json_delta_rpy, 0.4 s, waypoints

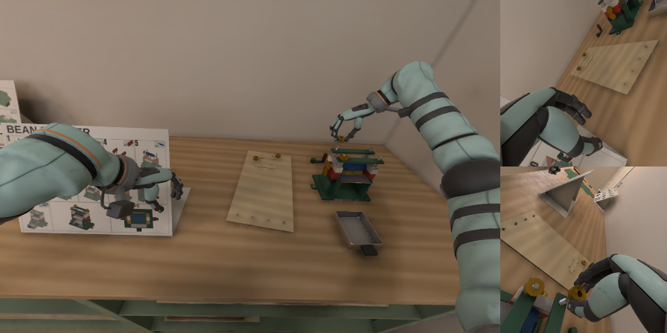R 575 -447 212, 0 0 -100, 52 85 0, 18, tips 13 24 104, 20 54 105, 5 55 105. L 459 85 162, 0 0 -100, -76 65 0, 30, tips 12 -18 105, 20 -61 105, 5 -61 105. Base. Camera 174 -24 475, 75 -22 -63, -24 -97 4

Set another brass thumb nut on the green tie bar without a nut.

{"right": {"position": {"x": -0.4, "y": -1.3, "z": -14.9}, "rotation": {"roll": 0.7, "pitch": -0.5, "yaw": 0.0}, "grip": 0.04, "thumb": {"thumb_x": 0.8, "thumb_y": 13.3, "thumb_z": -4.1}, "index": {"index_x": -1.5, "index_y": -6.5, "index_z": -2.0}, "middle": {"middle_x": -0.1, "middle_y": -7.6, "middle_z": -3.0}}, "left": {"position": {"x": 0.4, "y": -0.2, "z": -0.3}, "rotation": {"roll": 0.0, "pitch": 0.1, "yaw": 0.0}, "thumb": {"thumb_x": 0.2, "thumb_y": -0.6, "thumb_z": 0.0}, "index": {"index_x": 0.0, "index_y": -0.1, "index_z": 0.0}, "middle": {"middle_x": -0.1, "middle_y": 0.5, "middle_z": 0.0}}}
